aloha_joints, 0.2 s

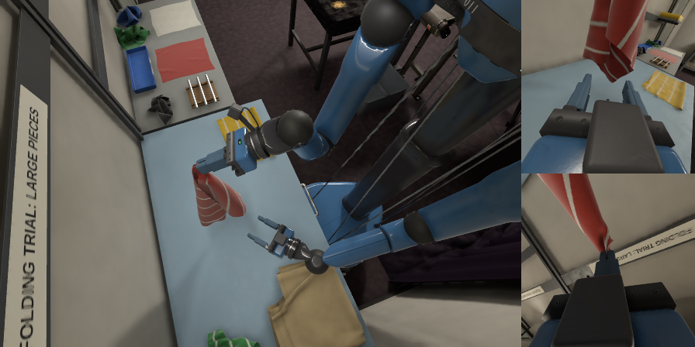R joints -19 19 135 -34 -89 -147, 586 -175 1324, 89 -29 -34, 39 87 29, 3. L joints -14 2 78 91 -46 -98, 533 -61 982, 49 -86 -11, -87 -49 0, 59. Torso joints 797. Base. Camera 579 112 1826, -17 -37 -91, -86 50 -4
[-0.239, 0.029, 1.368, 1.580, -0.811, -1.705, 0.62, -0.330, 0.335, 2.360, -0.599, -1.557, -2.568, 0.03, 0.797, 0.000, 0.000, 0.000]

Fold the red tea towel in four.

[-0.241, 0.033, 1.363, 1.581, -0.809, -1.706, 0.62, -0.331, 0.335, 2.360, -0.599, -1.557, -2.568, 0.03, 0.797, 0.000, 0.000, 0.000]
